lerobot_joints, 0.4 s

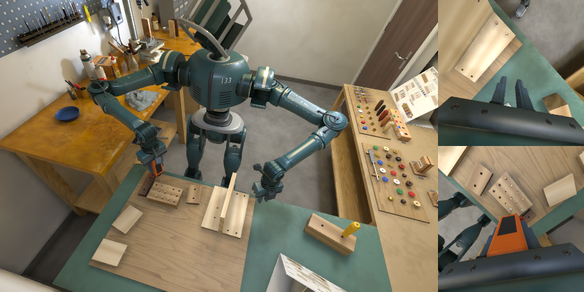R joints 87 43 -93 110 -94 86 7, 423 -159 211, -1 0 -100, 87 -49 -1, 42. L joints 86 67 -104 109 -98 74 -106, 411 322 149, 0 1 -100, -50 87 1, 20. Torso joints 482. Base. Camera 908 212 978, -66 -13 -74, -25 97 5
{"right_j1.pos": 86.6, "right_j2.pos": 43.3, "right_j3.pos": -92.7, "right_j4.pos": 110.0, "right_j5.pos": -93.5, "right_j6.pos": 86.1, "right_j7.pos": 6.5, "right_grip.pos": 38, "left_j1.pos": 85.9, "left_j2.pos": 66.5, "left_j3.pos": -103.8, "left_j4.pos": 109.5, "left_j5.pos": -98.2, "left_j6.pos": 74.4, "left_j7.pos": -105.9, "left_grip.pos": 18, "t1.pos": 481.6, "forward.pos": 0.0, "left.pos": 0.0, "turn_left.pos": 0.0}

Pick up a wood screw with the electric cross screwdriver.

{"right_j1.pos": 85.9, "right_j2.pos": 43.1, "right_j3.pos": -93.1, "right_j4.pos": 109.7, "right_j5.pos": -94.3, "right_j6.pos": 85.5, "right_j7.pos": 6.5, "right_grip.pos": 29, "left_j1.pos": 85.9, "left_j2.pos": 66.5, "left_j3.pos": -103.8, "left_j4.pos": 109.5, "left_j5.pos": -98.2, "left_j6.pos": 74.4, "left_j7.pos": -105.9, "left_grip.pos": 18, "t1.pos": 481.7, "forward.pos": -0.1, "left.pos": 0.0, "turn_left.pos": 0.0}
